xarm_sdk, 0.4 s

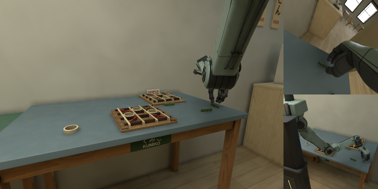R 464 -530 44, 0 0 -100, -31 -95 0, 21, tips 19 36 149, 31 76 150, 8 76 150, -14 49 79. Base. Camera -47 322 278, 84 -50 -22, -51 -86 0
arm.set_servo_cartesian([464.4, -530.1, 44.1, -179.8, 0.2, -18.0])
arm.set_gripper_position(156)
arm.move_thumb(19.5, 35.8, 148.8)
arm.move_index(30.6, 76.1, 149.6)
arm.move_middle(8.4, 76.1, 149.6)
arm.move_ring(-13.6, 48.6, 79.4)
base.move(0.0, 0.0, 0.0)

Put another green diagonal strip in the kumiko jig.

arm.set_servo_cartesian([465.2, -529.5, 33.3, -180.0, -0.1, -18.0])
arm.set_gripper_position(127)
arm.move_thumb(19.5, 39.8, 148.8)
arm.move_index(30.6, 74.1, 149.6)
arm.move_middle(8.4, 73.1, 149.6)
arm.move_ring(-13.6, 48.8, 79.2)
